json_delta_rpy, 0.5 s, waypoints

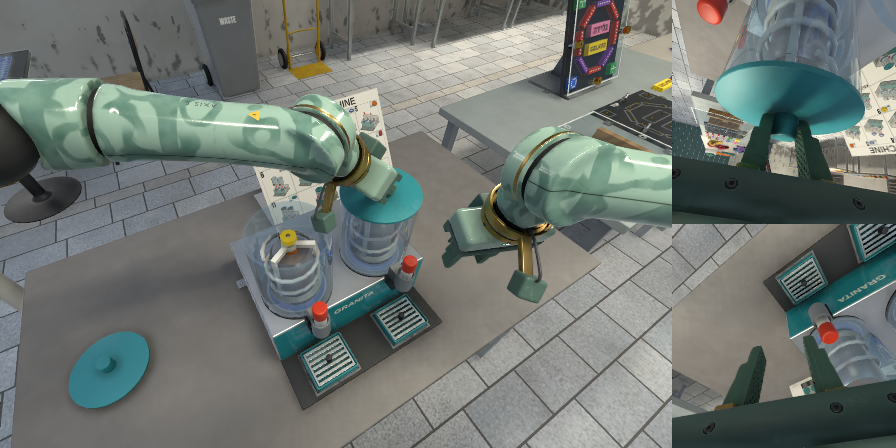R 429 -195 266, 25 4 -97, -16 99 0, 41. L 546 -74 310, 49 -47 -73, 70 71 1, 25. Base. Head 0 49. Camera 151 0 657, 66 0 -75, 0 -100 0

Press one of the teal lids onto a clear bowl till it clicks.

{"right": {"position": {"x": 0.7, "y": -0.1, "z": -0.1}}, "left": {"position": {"x": 0.1, "y": -0.2, "z": -27.4}, "rotation": {"roll": 1.9, "pitch": 2.6, "yaw": 0.1}, "grip": 0.14}, "base": {"forward": 0.0, "left": 0.1, "turn_left": 0.0}, "head": {"pan": -0.1, "tilt": 0.0}}
